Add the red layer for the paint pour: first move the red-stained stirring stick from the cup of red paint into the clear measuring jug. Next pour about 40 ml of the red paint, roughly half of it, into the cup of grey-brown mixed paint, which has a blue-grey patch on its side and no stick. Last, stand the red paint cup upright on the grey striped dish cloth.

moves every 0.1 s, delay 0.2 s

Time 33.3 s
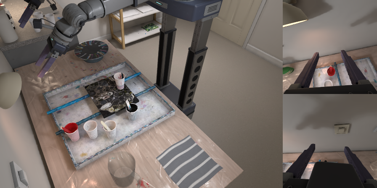C546 R357612473441564451450518585080e413572519 L407616391435571472457496590060e465572427

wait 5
L501499500
R501501501 L501501500
R501504501e501506501 L500504501e500506500
R501509501e501510500 L500509501e500510501
R500513501e500514500 L500513501e500514501
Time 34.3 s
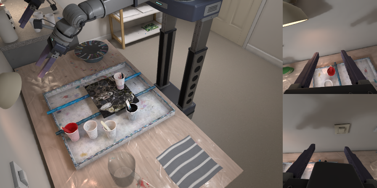C546 R357613473441564451450518585080e413572519 L407617391435571472457496590060e465572426

R500517501e500518500 L501516501e500518500
R500520501e500520500 L501520501e500520500
R501523501e499522499 L501523500e499522499
R501527501e498524499 L500527500e497524499
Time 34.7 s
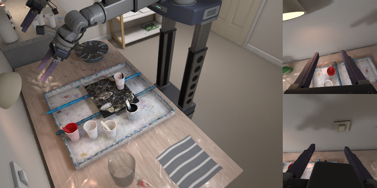C546 R357619473441564452450518585080e413577519 L407623391435571472457496590060e465577427

R500529501e498524498 L500529501e497524499
R500528501e498524498 L500528501e498524500
R500527501e499524499 L501527501e499524500
R501525501e500523500 L501525501e500523500
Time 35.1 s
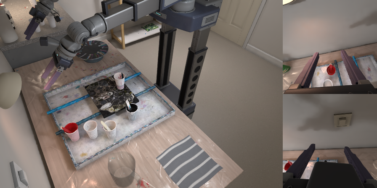C546 R357629473442566452450518585080e413587519 L407633391436572473457496590060e464587426

R501524501e500523500 L501524501e500523500
R501526501e500523499 L500526500e499523500
R500526500e499523499 L500526500e499523500
R500526500e499523499 L500526501e499523500
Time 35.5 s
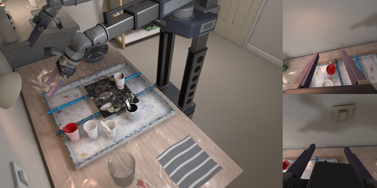C546 R357639473442565452450518585080e413597519 L407643391436572473457496590060e464597426

R501526500e500524499 L501526501e500524500
R501526501e500524500 L501526501e499524500
R501525501e500524500 L501525501e500524500
R500525501e500524500 L500525501e500524500
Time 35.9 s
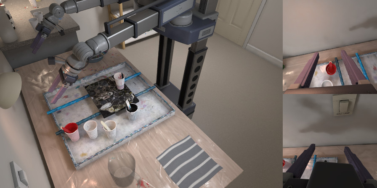C546 R357649473442566452450518585080e413607519 L407653391436572473457496590060e464607426

R500525501e500523500 L500525500e499523500
R500525501e499523499 L500525500e499523500
R501526501e500524499 L501526501e500524500
R501526501e500524499 L501525501e500524500
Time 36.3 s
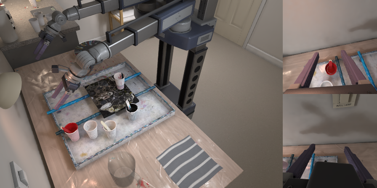C546 R357659473442566452450518585080e413617519 L407663391436572473457496590060e464617426

R500525500e500523499 L500525501e500523500
R500526500e499524499 L500526500e499524500
R500525500e500523500 L500525500e499523500
R501525501e500524500 L501525501e500524500
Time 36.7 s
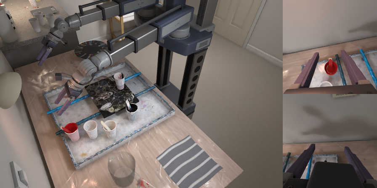C546 R357669473442566452450518585080e413627519 L407673391436572473457496590060e464627426

R501525501e500524500 L501525501e500524500
R501526501e500524500 L501526501e499524500
R500526501e499524499 L500526500e499524500
R500526501e499524499 L500526500e499524500
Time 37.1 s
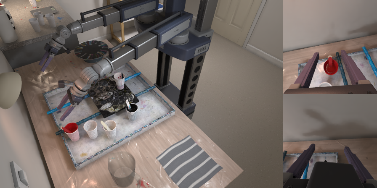C546 R357679473442565452450518585080e413637519 L407683391436572473457496590060e464637426

R500525501e500524500 L500525501e500524500
R501524500e501524500 L501524501e501524501
R501521500e502524501 L501521501e502524501
R500517500e502521501 L500517500e502521501
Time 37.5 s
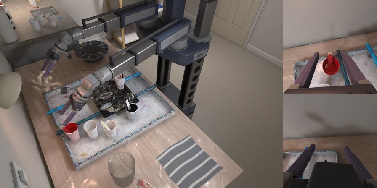C546 R357689473441565452450518585080e413647519 L407693391436572473457496590060e464647426

R500512501e501515501 L500512500e501515501
R500507501e500509500 L500507501e500509500
R501503501e500505500 L501503501e500505501
hold
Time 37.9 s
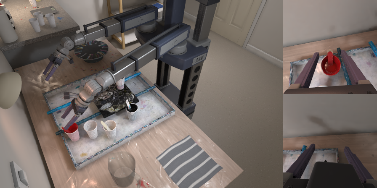C546 R357696473441564451450518585080e413655519 L407700391435571472457496590060e465655426

hold
L500499500500500500497
L499500499500500499500
L496502498500500498500
L493506497500501495500
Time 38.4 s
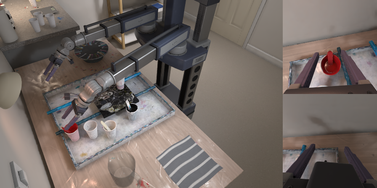C546 R357697473441564451450518585080e413656519 L407701391435571472457496590060e465656427

L491509495500502493497
L491512495501502491500
L493514496503501489497
L496513499503500490500
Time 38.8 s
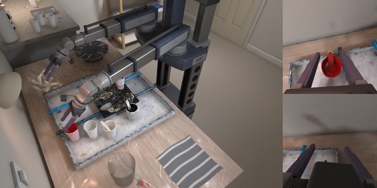C546 R357697473441564451450518585080e413656519 L404703389439575473458498591054e460656424

L499511500503500491497
L501507501503500494500
L501504501502500496497
L500502501
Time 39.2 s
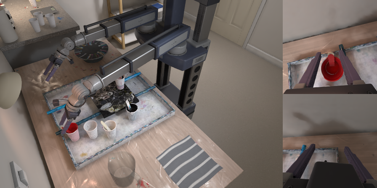C546 R357697473441564451450518585080e413656519 L402709388450583477459500591048e451656420

L500500501500500499497
hold
L501499500500500500497
hold
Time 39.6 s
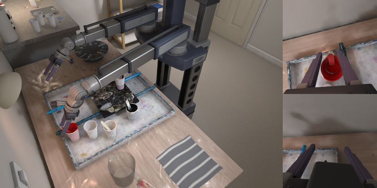C546 R357697473441564451450518585080e413656519 L402710388453586479459500591042e449656419

L500499500500500500497
hold
L500498501500500501497
hold
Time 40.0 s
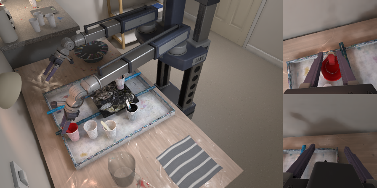C546 R357697473441564451450518585080e413656519 L402710388453586479459500591036e449656419

L501499501500500500497
hold
L500499500500500500497
hold
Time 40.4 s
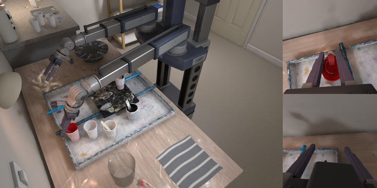C546 R357697473441564451450518585080e413656519 L402710388453586479459500591030e449656419

L500499500500500500497
L501499501
L501498501499500500497
hold
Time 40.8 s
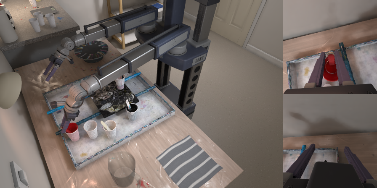C546 R357697473441564451450518585080e413656519 L402710388453586479459500591024e449656419

L500499501500500500497
hold
L500499500500500500497
hold
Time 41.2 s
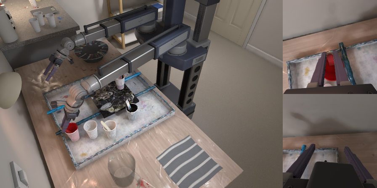C546 R357697473441564451450518585080e413656519 L402710388453586478459500591018e449656419

L501499500500500501497
hold
L500499501500500500497
L500499501
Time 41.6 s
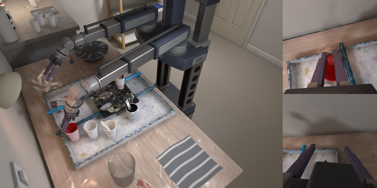C546 R357697473441564451450518585080e413656519 L402710388453586479459500591018e449656419

hold
hold
hold
hold
